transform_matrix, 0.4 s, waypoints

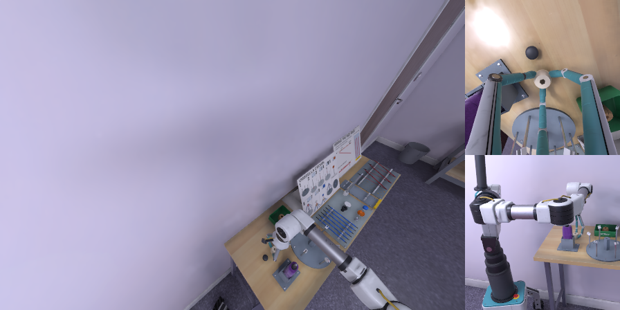R 535 -2 27, 0 0 -100, 98 20 -1, 31, tips 0 -22 198, 19 11 199, -19 12 199. Base. Camera 197 40 967, 61 40 -68, 55 -84 -1
matrix: -0.195 0.981 -0.005 0.535 0.981 0.195 -0.002 -0.002 -0.001 -0.005 -1.000 0.027; gripper: 0.031; thumb: 0.000 -0.022 0.198; index: 0.019 0.011 0.199; middle: -0.019 0.012 0.199
base: 0.000 0.000 0.000

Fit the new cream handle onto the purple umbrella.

matrix: 0.243 0.970 -0.009 0.526 0.970 -0.243 -0.003 -0.018 -0.005 -0.008 -1.000 0.185; gripper: 0.017; thumb: 0.000 -0.008 0.194; index: -0.001 0.000 0.192; middle: 0.000 0.000 0.192
